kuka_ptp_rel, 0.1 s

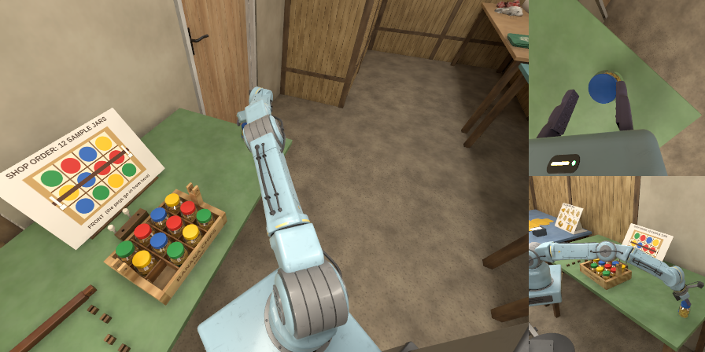R joints 20 77 -26 35 36 50 126, 807 -340 107, 55 -7 -83, -13 -99 0, 59. Torso joints 527. Base. Camera 4 140 752, 55 -38 -74, -57 -82 0

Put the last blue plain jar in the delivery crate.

PTP_REL {A1 0.13, A2 0.67, A3 0.12, A4 -0.45, A5 0.16, A6 -0.35, A7 0.05}
